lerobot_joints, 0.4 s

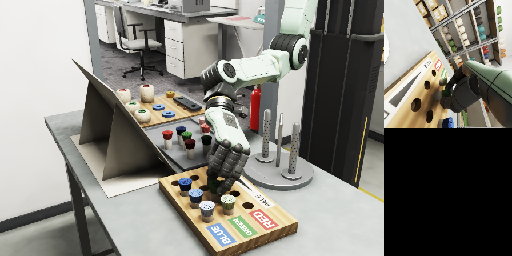R joints -11 18 78 37 -57 -85, 692 227 70, 49 4 -87, 19 97 15, 11, tips 20 34 149, 21 75 151, 8 54 76, -14 52 67. Torso joints 774. Camera 1148 751 504, -55 -74 -40, -79 61 -2
{"j1.pos": -10.9, "j2.pos": 17.7, "j3.pos": 78.3, "j4.pos": 37.1, "j5.pos": -57.0, "j6.pos": -85.2, "grip.pos": 10, "thumb_x.pos": 20.1, "thumb_y.pos": 34.3, "thumb_z.pos": 148.6, "index_x.pos": 20.7, "index_y.pos": 75.5, "index_z.pos": 150.5, "middle_x.pos": 8.1, "middle_y.pos": 53.6, "middle_z.pos": 75.9, "ring_x.pos": -13.5, "ring_y.pos": 51.7, "ring_z.pos": 66.8, "t1.pos": 774.2}

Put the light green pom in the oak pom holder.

{"j1.pos": -10.9, "j2.pos": 17.7, "j3.pos": 76.5, "j4.pos": 37.8, "j5.pos": -55.6, "j6.pos": -86.4, "grip.pos": 0, "thumb_x.pos": 20.7, "thumb_y.pos": 45.1, "thumb_z.pos": 146.1, "index_x.pos": 21.9, "index_y.pos": 64.6, "index_z.pos": 147.8, "middle_x.pos": 8.1, "middle_y.pos": 53.7, "middle_z.pos": 75.9, "ring_x.pos": -13.5, "ring_y.pos": 51.8, "ring_z.pos": 66.8, "t1.pos": 774.2}
